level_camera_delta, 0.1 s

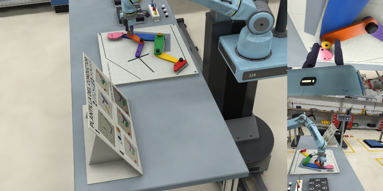R -112 1012 1740, 0 100 0, 49 0 -87, 42. Base. Camera 1061, -3 64 77, 100 5 0

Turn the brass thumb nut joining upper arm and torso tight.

R505501508500446500500 B500500500
